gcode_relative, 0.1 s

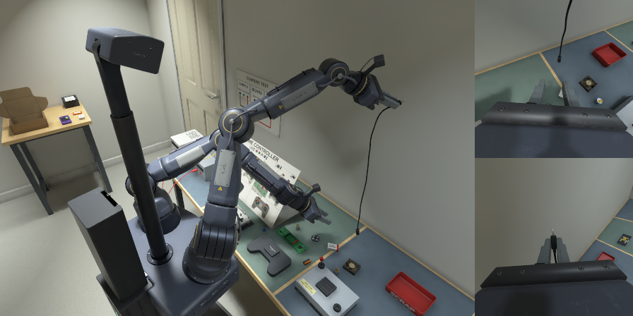R 620 -418 644, 65 -62 -44, -75 -60 -27, 11. L 549 -322 140, 57 -55 -62, -70 -72 0, 34. Base. Camera -269 -634 980, 59 59 -56, 70 -72 -2

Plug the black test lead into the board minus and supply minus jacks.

T1 G91 G1 X0.0 Y0.0 Z0.0 A0.0 B0.0 C0.0 S0.0
